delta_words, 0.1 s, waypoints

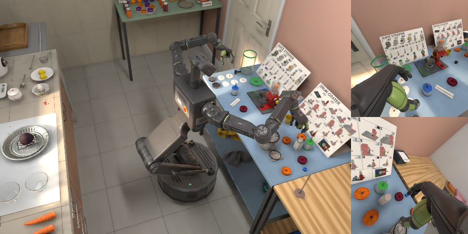R 756 1358 1220, -2 100 -5, 72 -2 -70, 62, tips 15 8 124, 24 85 125, 6 85 125, -10 40 66, -21 39 59. L 401 1330 1854, 13 87 -47, -97 1 -25, 61, tips 15 -9 125, 24 -85 126, 6 -85 125, -10 -40 66, -21 -39 59. Base. Camera 1569, 0 72 69, 100 0 0

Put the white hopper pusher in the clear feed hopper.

R right 27 down 41 tipaway 1 cw 12 tipright 1 open 1i500500500m500500500r500500500l500500499 L right 0 tipaway 0 open 1t500500500i500500500r500500500l499500500 B500500500
